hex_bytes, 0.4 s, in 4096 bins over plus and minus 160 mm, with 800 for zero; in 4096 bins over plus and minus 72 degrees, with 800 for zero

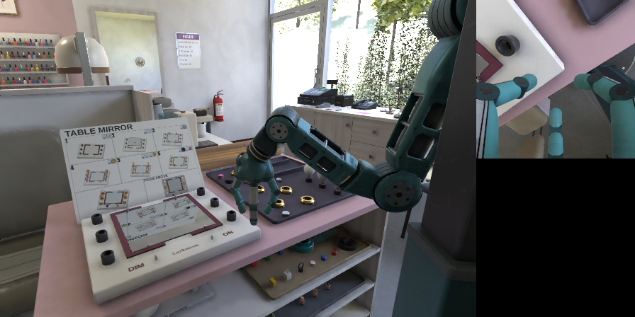R 35 341 616, 0 100 0, 81 0 -58, 55, tips 0 -36 153, 31 18 153, -31 18 153. Base. Camera 427, -1 30 95, 100 2 0

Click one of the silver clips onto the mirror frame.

800800800800800800A048008008008008008008008008008157FE6A8
